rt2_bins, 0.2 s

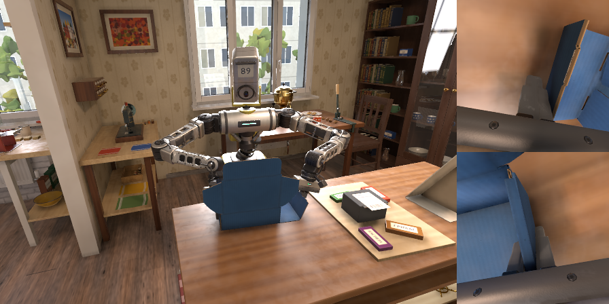R 507 -206 26, 39 0 -92, 1 -100 0, 9. L 479 140 18, 11 -29 -95, 1 -96 29, 0. Base. Camera 1387 -260 636, -93 11 -36, 13 99 -4

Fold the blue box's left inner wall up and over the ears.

0 128 128 128 128 128 128 255 128 121 134 123 128 127 255 128 128 128
